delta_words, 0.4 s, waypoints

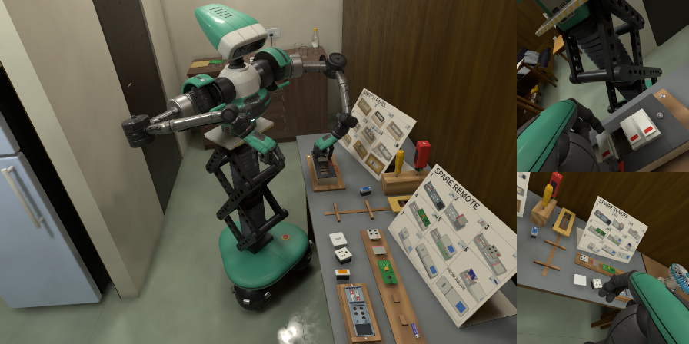R -38 676 1037, 0 100 0, 94 -1 -35, 66, tips 16 6 125, 23 87 126, 6 87 126, -10 40 66, -21 39 60. L 205 919 1428, -2 100 2, 100 2 0, 25, tips 14 -19 124, 14 -72 125, 6 -45 63, -10 -42 56, -22 -42 51. Base. Camera 993, -6 56 83, 99 10 0

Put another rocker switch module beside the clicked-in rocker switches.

R up 1 cw 1 open 1t500500500i500500500m500500500r500500500l500500500 L down 4 open 1t500501500i500499500m500501501r500501500l501500501 B500500499
